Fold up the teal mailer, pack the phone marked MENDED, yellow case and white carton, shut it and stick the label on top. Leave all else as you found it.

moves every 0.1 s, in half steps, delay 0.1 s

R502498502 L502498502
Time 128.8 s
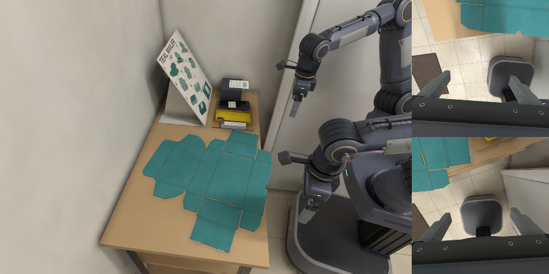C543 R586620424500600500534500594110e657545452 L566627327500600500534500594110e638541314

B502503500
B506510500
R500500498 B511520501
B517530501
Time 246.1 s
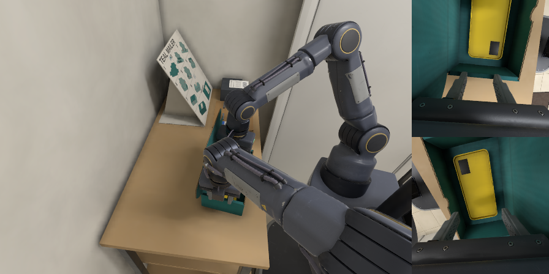C543 R525638378500600500410500545064e591548405 L511644338503599511597500475048e546557270

R534498608500546500500
R534496608500546500487
R530498606500546500500
R525500603500550498494
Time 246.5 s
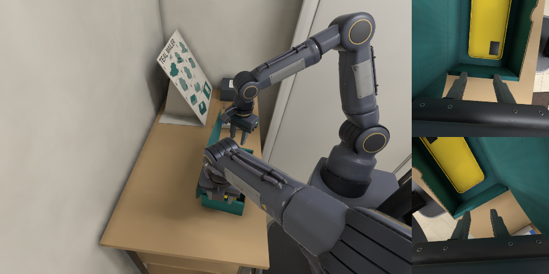C543 R531638398500600500427500569036e600546410 L511644338503599511597500475048e546557269

R518506598500554498500
R508510588502556500500
R499516584502560500500
R494520578500562500500
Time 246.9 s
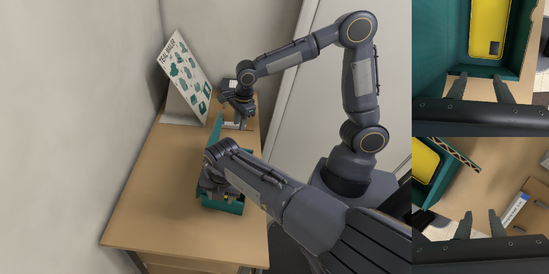C543 R534640421500600500467500594030e603546415 L511644338503599511597500475048e546557269

R490524577500566500500
R491526571502560500500
R497540560502542500500
R503550548500524500500
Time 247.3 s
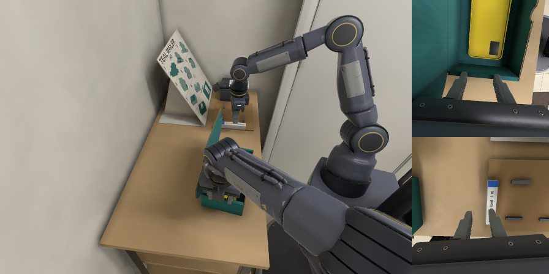C543 R532647436501600500509500600030e597550418 L511644338503599511597500475048e546557269

R503534526
R504512509
hold
hold
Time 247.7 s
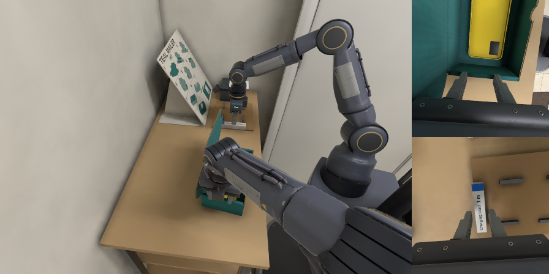C543 R532651440501600500513500599030e596552420 L511644338503599511597500475048e546557270

hold
hold
R500498498
hold
hold
R500500498
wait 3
R502504500
R502510500502500502500
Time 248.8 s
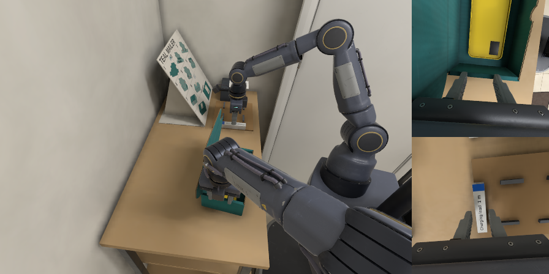C543 R532651440501600500512500599030e596552420 L511644338503599511597500475048e546557270

R500510500
R500508498
R500508500500502500500
R502510500
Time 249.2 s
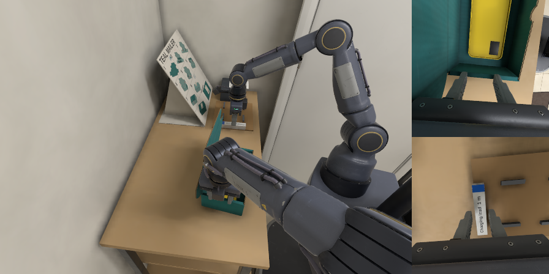C543 R532654440500600501513499599030e595553420 L511644338503599511597500475048e546557270

R500508500
R500508500
R500508500
R502510498
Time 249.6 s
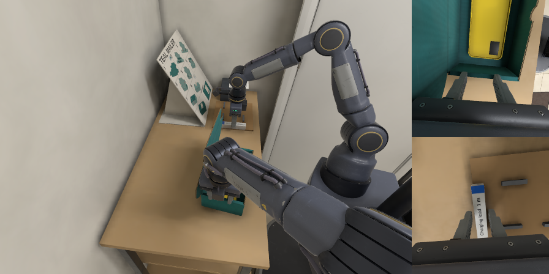C543 R532656440500600500513499599030e594553420 L511644338503599511597500475048e546557270

R502510498
R502510500
R502510500
hold
